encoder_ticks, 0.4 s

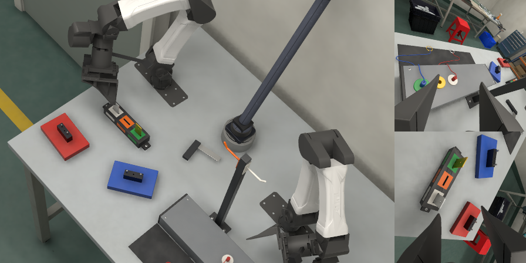R joints -24 -22 130 59 57 18, 266 -278 119, 40 42 -82, 49 65 57, 75. L joints -63 -18 152 69 26 89, 265 322 128, 72 -56 -40, -43 -82 39, 75. Camera 926 544 1709, -42 -32 -85, -76 64 14
1774,1794,3524,2723,2698,2254,75,1331,1847,3778,2835,2345,3060,75

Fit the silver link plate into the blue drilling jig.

1893,1784,3501,2723,2816,2208,68,1331,1847,3778,2835,2345,3060,75
